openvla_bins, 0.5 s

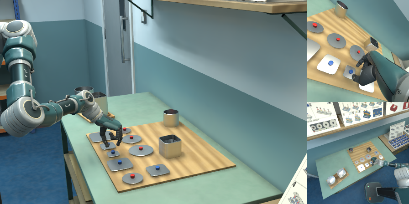R -165 168 1490, 3 95 32, 97 -10 22, 16, tips 15 26 124, 15 69 126, 7 44 74, -10 40 66, -21 39 60. Base. Camera 1510, -2 -95 -32

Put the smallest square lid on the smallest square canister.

127 146 137 129 127 130 42 128 128 128 128 128 128 128 128 128 128 128 128 128 128 128 128 128 128
